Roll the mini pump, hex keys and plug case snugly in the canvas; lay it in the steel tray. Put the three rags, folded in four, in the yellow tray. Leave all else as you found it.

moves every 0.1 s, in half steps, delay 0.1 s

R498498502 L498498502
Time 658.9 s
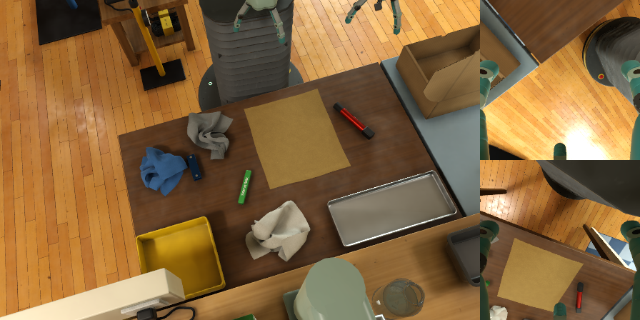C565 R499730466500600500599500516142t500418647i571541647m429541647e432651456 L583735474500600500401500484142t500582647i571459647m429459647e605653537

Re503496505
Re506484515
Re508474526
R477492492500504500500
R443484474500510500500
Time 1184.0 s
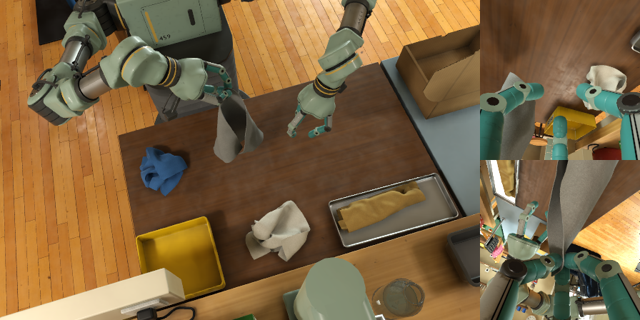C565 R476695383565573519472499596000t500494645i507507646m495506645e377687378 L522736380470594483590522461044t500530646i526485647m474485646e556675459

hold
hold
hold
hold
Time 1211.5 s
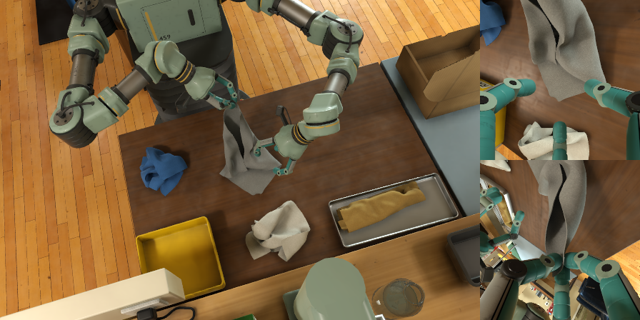C565 R474744406568571483498525597000t500494645i507507646m495506645e379710374 L501759370451587502553528580063t500540647i534480646m466480646e551717436

L490492498480542485500
L490494500486546487500
L488496502492548488500
L487498504494548487500
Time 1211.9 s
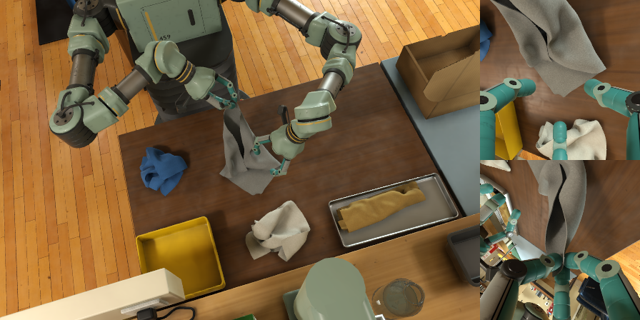C565 R474744406568571483498525597000t500494645i507507646m495506645e379710374 L501758369459591501571532563063t500540647i534480646m466480646e549716434

L485498504496548487500
L485498506496548487500
L485498506496550487500
L485498506496550489500
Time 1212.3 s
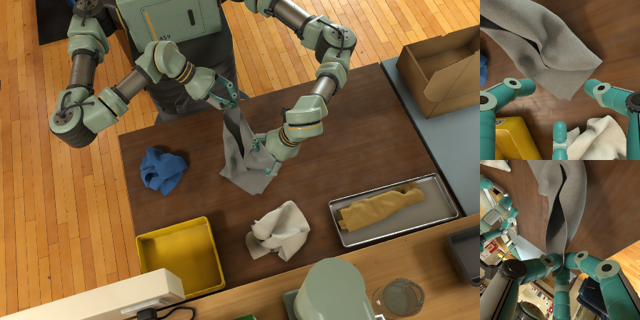C565 R474744406568571483498525597000t500494645i507507646m495506645e379710374 L499758369466594508587528542063t500540647i534480646m466480646e545715430

L485498506496550489500
L487498504496550489500
L487498504496550487500
L487498506496548487500
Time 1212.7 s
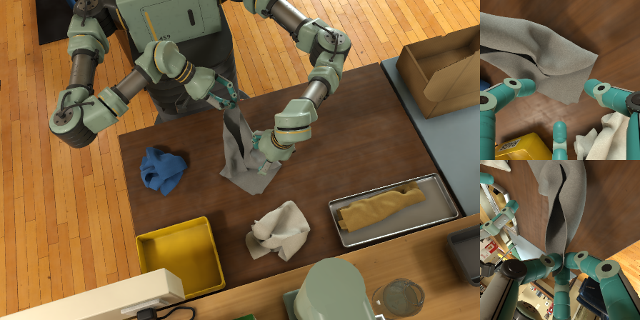C565 R474744406569571483498525597000t500494645i507507646m495506645e379710374 L498758370474596514596523516063t500540647i534480646m466480646e541714426

L485498506496548487500
L485498506496548487500
L485496506496550487500
L485496506496550489500
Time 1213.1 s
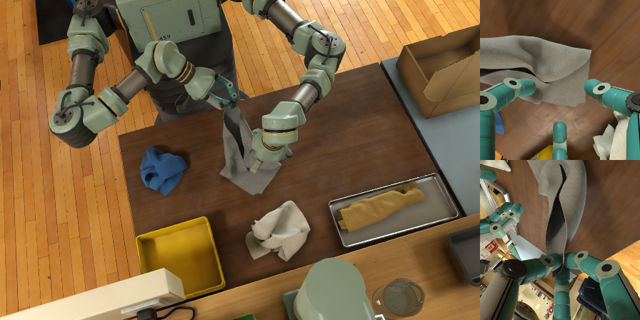C565 R474744406569571483498525597000t500494645i507507646m495506645e379710374 L496759371485597517598517491063t500540647i534480646m466480646e537713423

L487496506496550489500e477506482
L487498508496550489500
L487498508494550487500
L485500508496548487500e482494489
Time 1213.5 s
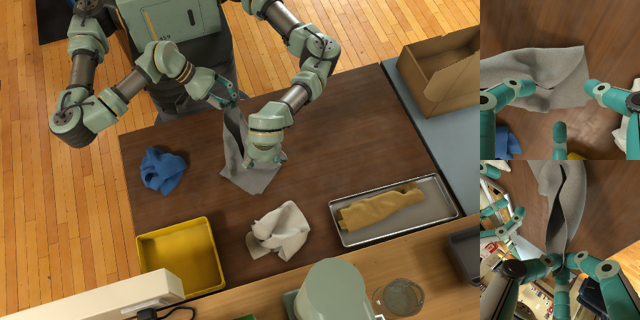C565 R474744406569571483498525597000t500494645i507507646m495506645e379710374 L494759371495598517593511464063t500540647i534480646m466480646e534713420

L482502511498538489500e484492489
L477506514499528492500
L475510518501520494500
L474512520503516496500
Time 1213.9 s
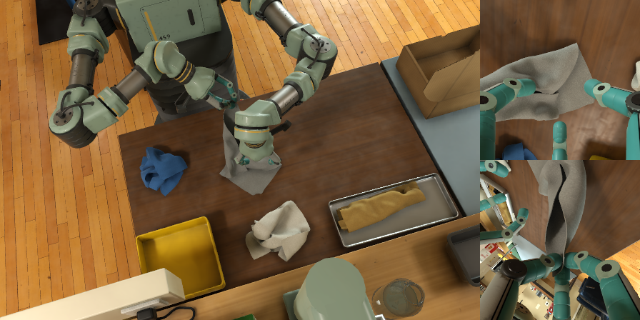C565 R474744406569571483498525597000t500494645i507507646m495506645e379710374 L492759373505599516583505445063t500540647i534480646m466480646e532712419

L474514520503514496500
L474514522503512496500
L472514522503512494500
L472512522503512494500
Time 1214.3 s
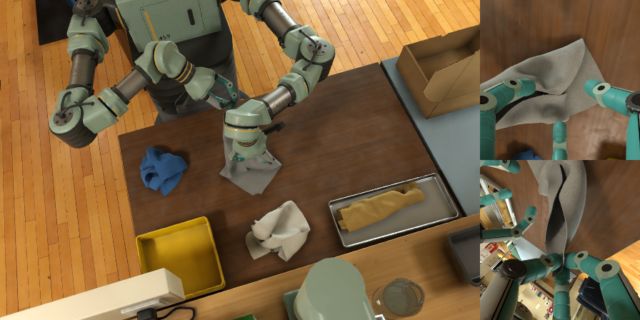C565 R474744406569571483498525597000t500494645i507507646m495506645e379710374 L488762375508598516578504438063t500540647i534480646m466480646e530712418

L472512522503514496500
L474512520503514496500
L474514520503514496500e484498489
L474512520503512496500e484496489
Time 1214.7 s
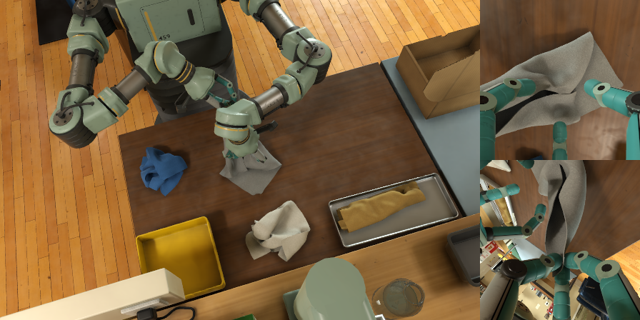C565 R474744406569571483498525597000t500494645i507507646m495506645e379710374 L485764378512598517574503433063t500540647i534480646m466480646e528713417

L481508515503508496500e485492491
hold
hold
L497498504
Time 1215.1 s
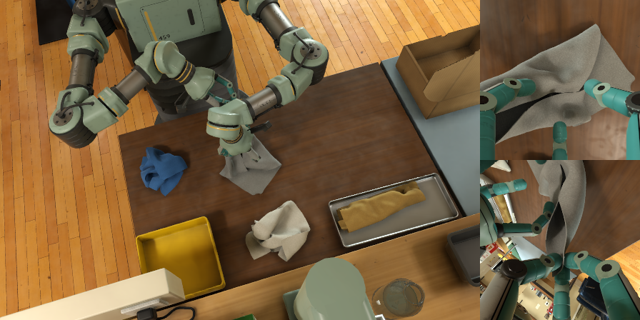C565 R474744406569571483498525597000t500494645i507507646m495506645e379710374 L482766381515597518570502429063t500540647i534480646m466480646e527712416

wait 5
L501498504
hold
hold
L500498502
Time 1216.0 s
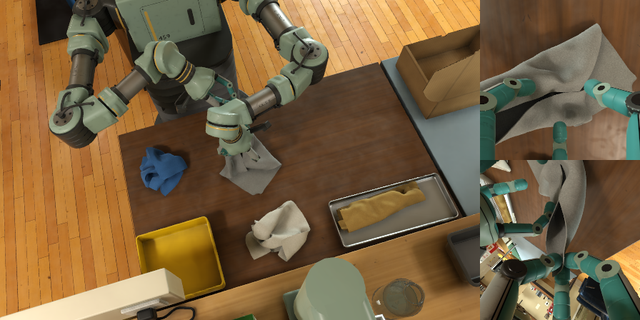C565 R474744406569571483498525597000t500494645i507507646m495506645e379710374 L481766381515597518570503429063t500540647i534480646m466480646e527712416

hold
hold
Lt500521500i514492501m506504502
Lt500519500
Lt500517500i514492500m506503502
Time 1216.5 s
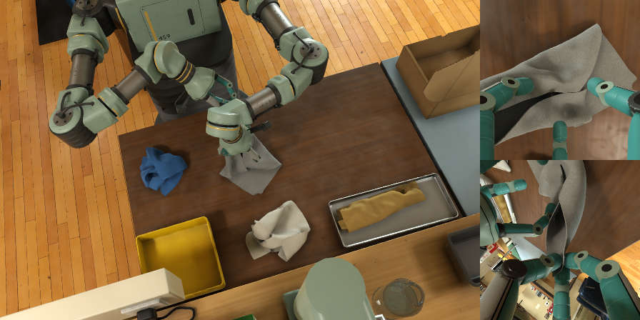C565 R474744406569571483498525597000t500494645i507507646m495506645e379710374 L481766381515597518570503429073t500550647i540477647m468481648e527712416

Lt500509500i513493499m507504501
Lt500507500i510494499m508504500
Lt500506501i508495500m508505500
Lt500506501i506496500m509505499
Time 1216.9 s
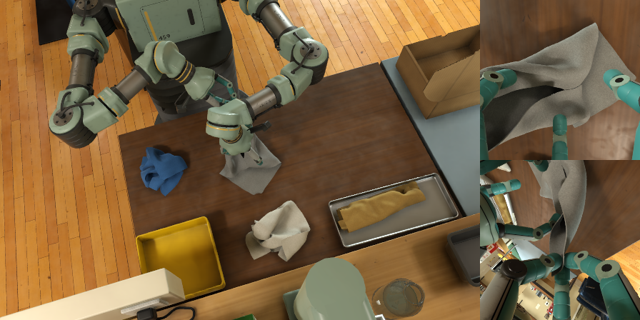C565 R474744406569571483498525597000t500494645i507507646m495506645e379710374 L481766381515597518570503429087t500564647i555468647m476486649e527712416

Lt500505500i505497500m509505498
Lt500507500i505497500m509505498
Lt500507500i505497500
Lt500506499i505497499
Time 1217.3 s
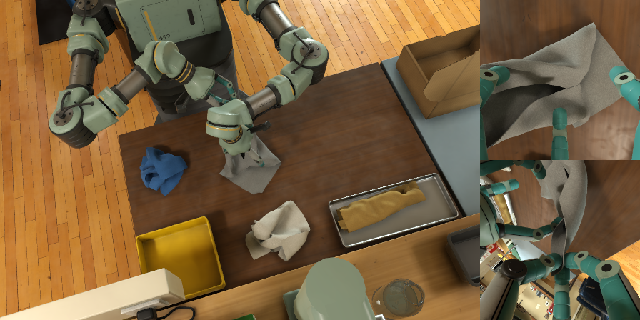C565 R474744406569571483498525597000t500494645i507507646m495506645e379710374 L481766381515597518570503429090t500572648i562464647m486492647e527712416

Lt500507499i504498500
Lt500506499
hold
hold
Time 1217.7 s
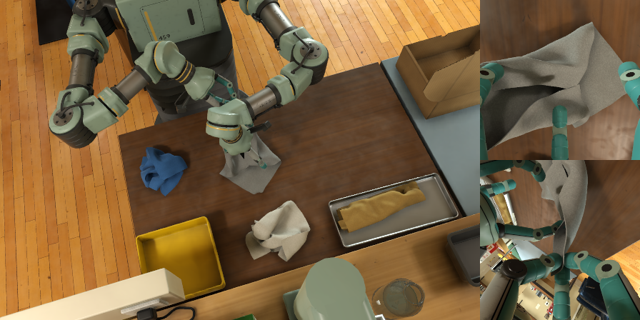C565 R474744406569571483498525597000t500494645i507507646m495506645e379710374 L481766381515597518570503429098t500580647i566462647m488493647e527712416

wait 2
L500498502502512502500
L500500502501522504500
L499500504501530506500
L497500504501532506500
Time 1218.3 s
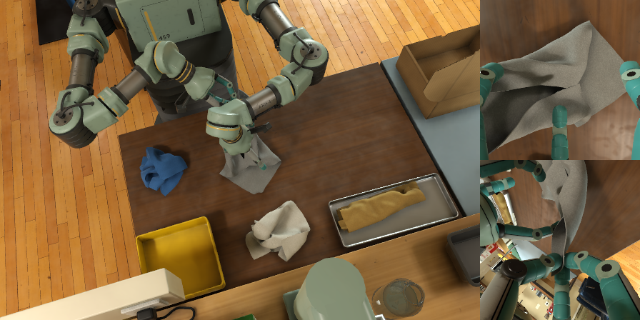C565 R474744406569571483498525597000t500494645i507507646m495506645e379710374 L481766381515597518566504425098t500581646i566462647m488493647e527712416

L497500504501534508500
L497502504503536509500e504510503
L500502502503536509500
L500500502503534507500
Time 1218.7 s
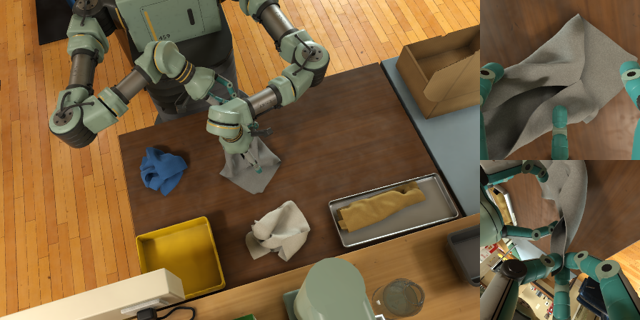C565 R474744406569571483498525597000t500494645i507507646m495506645e379710374 L481767381513598516550507414098t500581646i566462647m488493647e527715416

L500500502501534506500
L497500504501534506500
L497500504501534508500e504510503
L497502504503534507500
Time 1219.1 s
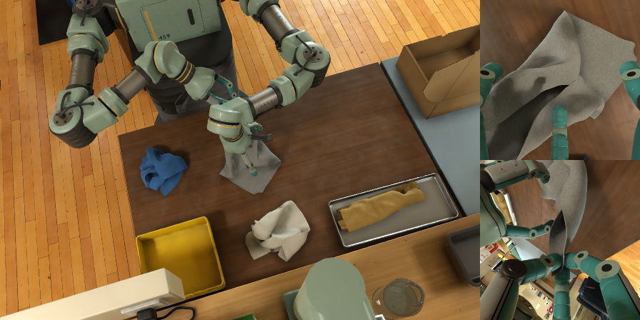C565 R474744406569571483498525597000t500494645i507507646m495506645e379710374 L481767381513598515534510406098t500581646i566462647m488493647e528716417

L497506506
L495512507502514502500
L494518509500506502500
L494518509
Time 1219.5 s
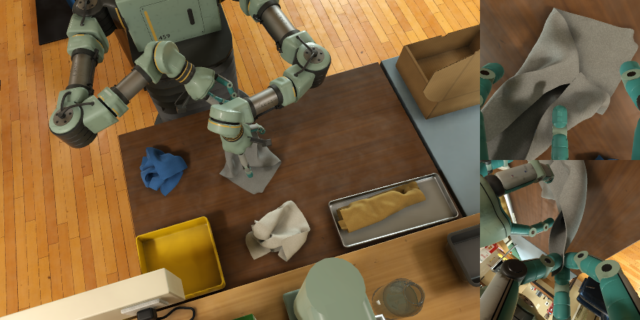C565 R474744406569571483498525597000t500494645i507507646m495506645e379710374 L481769382512598514521511403098t500581646i566462647m488493647e528717417

L495514507
L497506506
hold
hold
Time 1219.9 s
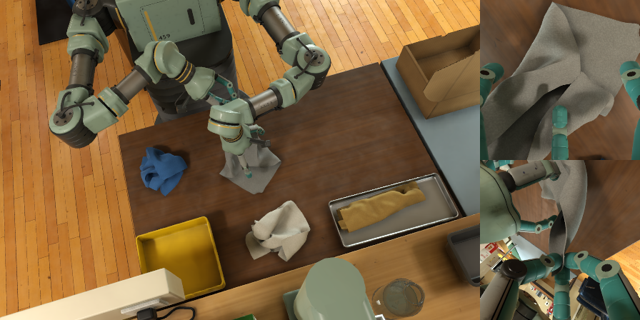C565 R474744406569571483498525597000t500494645i507507646m495506645e379710374 L480771383512598514521511403098t500581646i566462647m488493647e529720417

hold
Lt500492500i493504501m494497499
Li486508503m491495501
Lt500491500i486508504m486492505
Lt500493500i486508502m486492504
Lt500496500i485508501m486492503
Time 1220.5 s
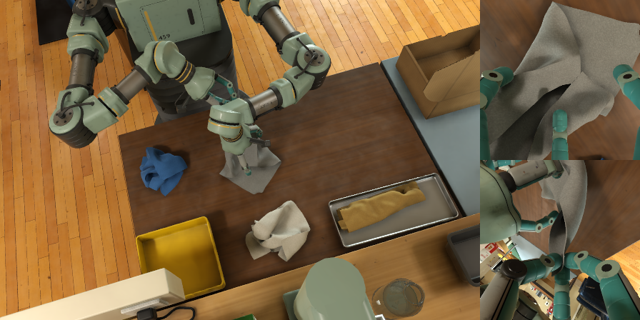C565 R474744406569571483498525597000t500494645i507507646m495506645e379710374 L480771383512598514521511403090t500572647i556468649m480489648e529720417

Li485508501m486492502
Li486508499m486492501
Li487508499m486492501
Li488508499m487493499
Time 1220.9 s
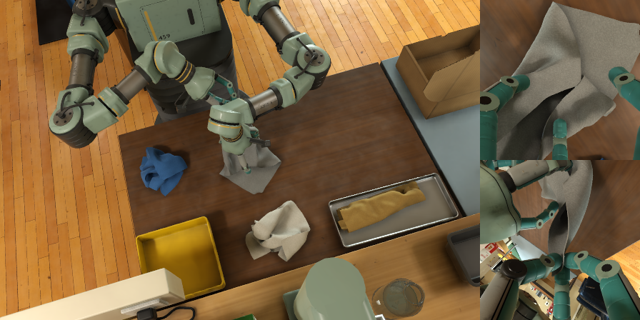C565 R474744406569571483498525597000t500494645i507507646m495506645e379710374 L480771383512598514521511403088t500568647i539477651m464479652e529720417

Li490506499m488493498
Li490506499m490494498
Li490506499m489494497
Li490505499m489494497
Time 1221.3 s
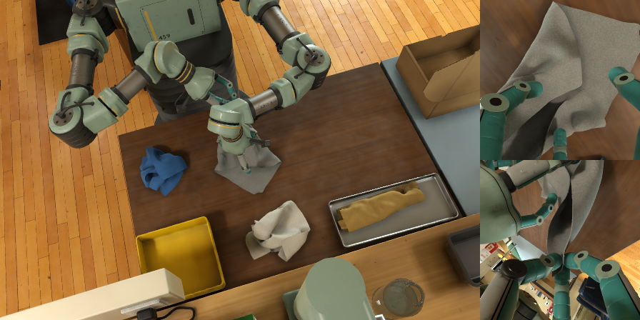C565 R474744406569571483498525597000t500494645i507507646m495506645e379710374 L480771383512598514521511403089t500568647i526485649m449471650e529720417

Li490505498m490494497
Li492505498m494496498
hold
Li497502499
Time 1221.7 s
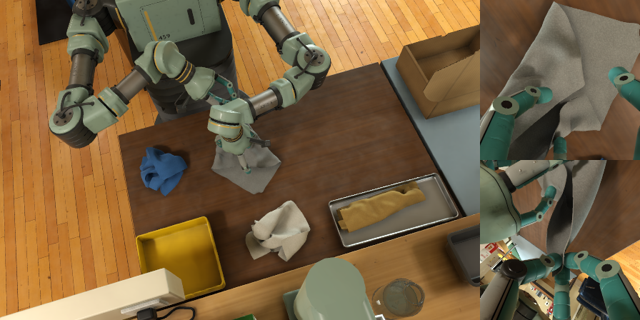C565 R474744406569571483498525597000t500494645i507507646m495506645e379710374 L480771383512598514521511403089t500568647i515491648m438464647e529720417

L500498502500500502500
L501498504498494510500
L503500507497490518500
L505500507496484524500
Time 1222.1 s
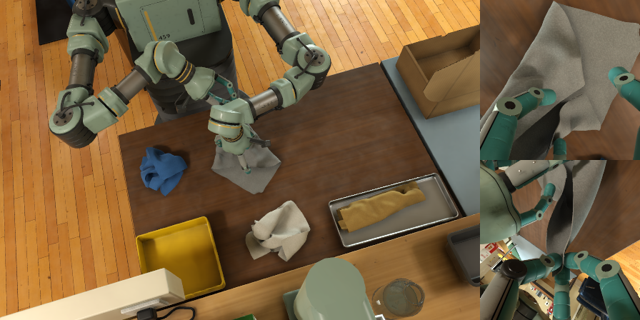C565 R474744406569571483498525597000t500494645i507507646m495506645e379710374 L480771383510599514521511403087t500568647i512493647m437464647e529720418

L507502507495484528500
L505502507495482528500
L505502509495482528500
L505502509493482527500
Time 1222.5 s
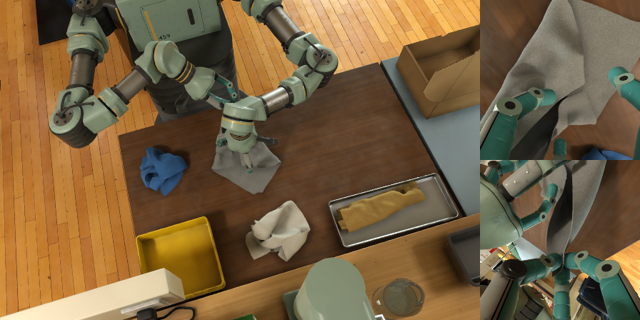C565 R474744406569571483498525597000t500494645i507507646m495506645e379710374 L480772383496599512527513405087t500568647i512493647m437464647e535725422

L505502509493482529500
L505502509493482529500
L505502509495482530500
L505502509495482530500
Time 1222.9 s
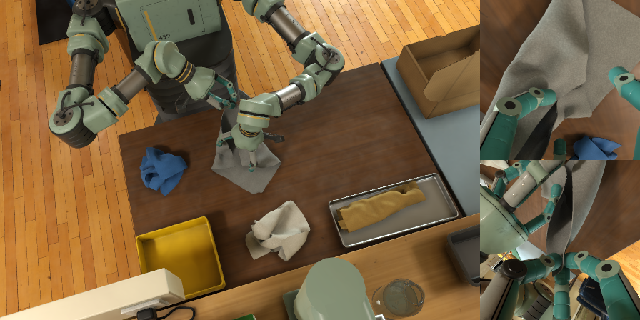C565 R474744406569571483498525597000t500494645i507507646m495506645e379710374 L481772384480598508534514407087t500568647i512493647m437463647e540732428

L505502509495484528500
L501506506497488520500
L499510506
L495514505
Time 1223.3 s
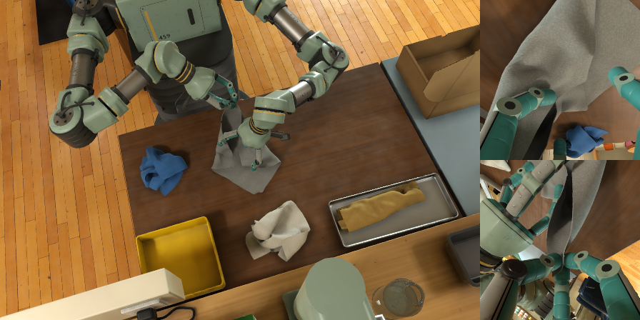C565 R474744406569571483498525597000t500494645i507507646m495506645e379710374 L481773385465594503540518410087t500568647i512493647m437463647e545738435

L495514503
L495516503
L495516503
L495516505
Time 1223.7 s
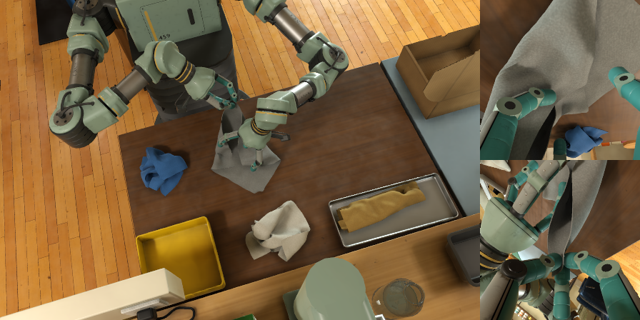C565 R474744406569571483498525597000t500494645i507507646m495506645e379710374 L481775386464593503541518411087t500568647i512493647m437463647e545741436

L495514505
L495516505
L493514503
L490510500
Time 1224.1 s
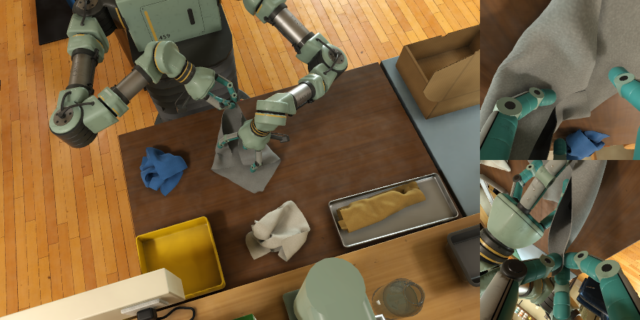C565 R474744406569571483498525597000t500494645i507507646m495506645e379710374 L480778386464593503541518411087t500568647i512493647m437463647e544743437

L488504500
L484500497
L482498497
L482498497
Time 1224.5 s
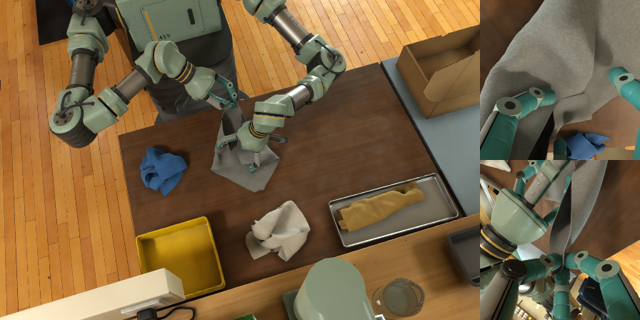C565 R474744406569571483498525597000t500494645i507507646m495506645e379710374 L479780386464593503541519411087t500568647i512493647m437463647e543744436

L482498497
L482498497
L482498497
L482498497
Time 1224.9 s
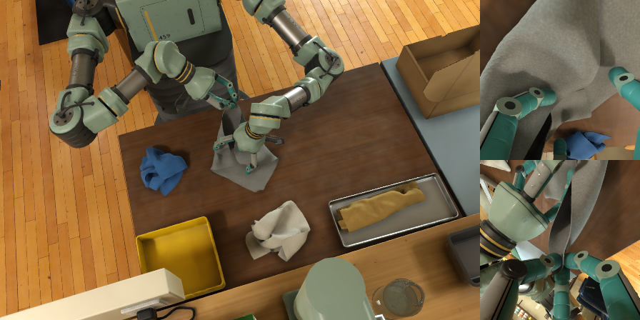C565 R474744406569571483498525597000t500494645i507507646m495506645e379710374 L476780385464593503541518411087t500568647i512493647m437463647e542744435

L482498497e486510487
L482498497
L484498497
L489496494
